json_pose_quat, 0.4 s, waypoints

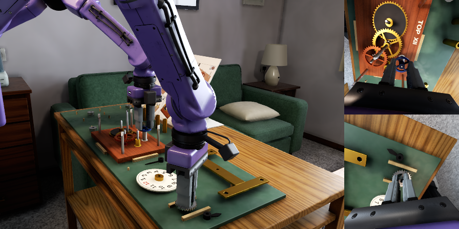R 425 -394 833, 0 0 -100, -86 -50 0, 12. L 503 -51 876, 0 0 -100, 100 1 0, 28. Base. Camera 109 -820 1179, 52 80 -30, 84 -54 3
{"right": {"position": [0.425, -0.394, 0.833], "rotation": [0.000, -0.867, 0.498, 0.000], "gripper": 0.012}, "left": {"position": [0.503, -0.051, 0.876], "rotation": [0.001, -0.705, -0.710, -0.001], "gripper": 0.028}, "base": [0.000, 0.000, 0.000]}

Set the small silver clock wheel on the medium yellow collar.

{"right": {"position": [0.426, -0.389, 0.855], "gripper": 0.000}, "left": {"position": [0.507, -0.044, 0.892]}}
